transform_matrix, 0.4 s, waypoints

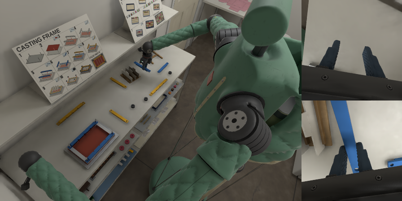R 503 -631 886, 5 -2 -100, -41 -91 0, 19. L 843 358 936, 0 0 -100, 96 -28 0, 46. Base. Camera 389 625 2027, 1 -63 -78, -98 -15 12
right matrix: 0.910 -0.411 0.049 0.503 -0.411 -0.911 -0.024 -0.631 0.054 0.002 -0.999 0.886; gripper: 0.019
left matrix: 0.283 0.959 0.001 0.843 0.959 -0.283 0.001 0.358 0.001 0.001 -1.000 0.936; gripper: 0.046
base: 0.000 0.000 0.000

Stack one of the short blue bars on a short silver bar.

right matrix: 0.990 0.121 0.076 0.518 0.124 -0.992 -0.036 -0.529 0.071 0.045 -0.996 0.925; gripper: 0.000
left matrix: 0.283 0.959 0.001 0.844 0.959 -0.283 0.000 0.358 0.000 0.001 -1.000 0.936
